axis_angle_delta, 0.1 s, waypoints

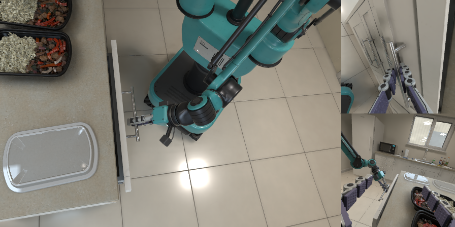R 473 -335 300, 58 81 -7, 81 -58 -1, 116. L 623 -45 30, 37 -62 -69, 50 -50 71, 10. Camera 832 99 800, -38 -8 -92, -57 80 17

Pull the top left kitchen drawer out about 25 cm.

right position: 0.0 -0.1 0.0; rotation: -0.73 -0.46 -0.51 0.1
left position: -4.4 4.7 0.1; rotation: -0.96 0.01 -0.29 0.3; gripper: 0.0
